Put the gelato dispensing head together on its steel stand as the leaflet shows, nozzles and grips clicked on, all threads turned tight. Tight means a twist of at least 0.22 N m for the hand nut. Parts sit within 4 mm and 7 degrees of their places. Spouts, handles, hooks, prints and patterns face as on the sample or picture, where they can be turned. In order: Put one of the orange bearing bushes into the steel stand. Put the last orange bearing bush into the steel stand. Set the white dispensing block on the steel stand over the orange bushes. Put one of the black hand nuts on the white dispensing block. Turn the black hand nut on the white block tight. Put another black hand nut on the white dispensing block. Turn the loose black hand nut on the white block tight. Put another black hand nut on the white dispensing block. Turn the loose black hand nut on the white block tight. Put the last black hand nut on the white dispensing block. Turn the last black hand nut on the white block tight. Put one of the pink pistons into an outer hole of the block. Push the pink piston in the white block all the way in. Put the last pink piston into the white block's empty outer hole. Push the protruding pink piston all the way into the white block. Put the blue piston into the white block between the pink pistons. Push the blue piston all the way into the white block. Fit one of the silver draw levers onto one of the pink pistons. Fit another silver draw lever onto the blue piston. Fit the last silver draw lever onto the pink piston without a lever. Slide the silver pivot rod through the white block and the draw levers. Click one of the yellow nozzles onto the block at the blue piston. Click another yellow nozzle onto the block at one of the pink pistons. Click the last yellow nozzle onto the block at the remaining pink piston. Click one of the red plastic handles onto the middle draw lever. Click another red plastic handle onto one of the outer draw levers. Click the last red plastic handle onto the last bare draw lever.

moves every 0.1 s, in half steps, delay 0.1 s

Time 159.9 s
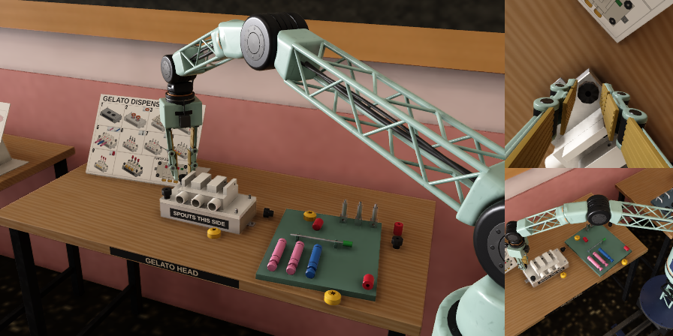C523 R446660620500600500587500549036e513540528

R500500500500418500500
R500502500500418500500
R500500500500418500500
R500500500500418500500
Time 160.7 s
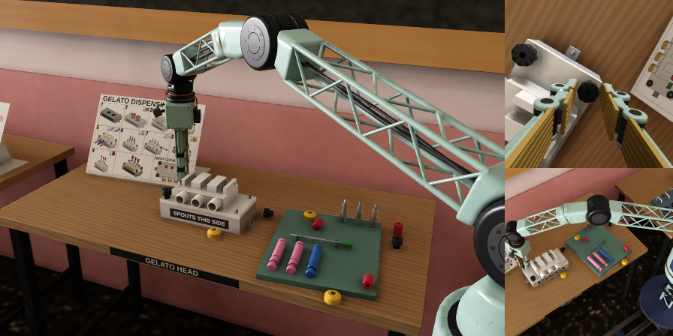C523 R446660620500600500490500600036e513540529

R500500500500516500500
R500500502500550500500
R500500502502570500500
R500500502502580500500
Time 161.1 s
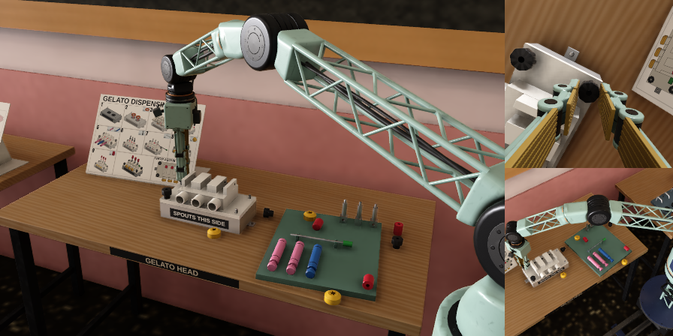C523 R446660619500600500519500598029e513539528

R498500502500582500490
R500500502500582500500
R500500502500582500500
R500500502500584500500
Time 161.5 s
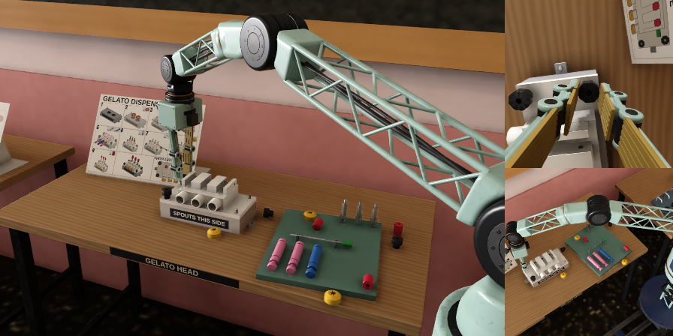C523 R446660619500600500572500569029e512540528

R500500502502584500500
R500500502502582500500
R500500502500578500500
R500500502500570500500
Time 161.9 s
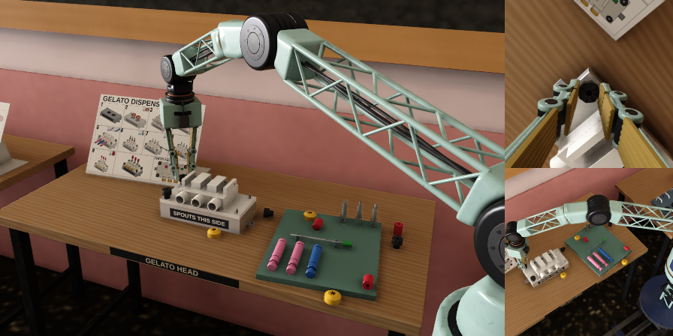C523 R446660619500600500599500516029e512540528

R500500502502542500500
R500500502502514500500
hold
R500500502500500500504
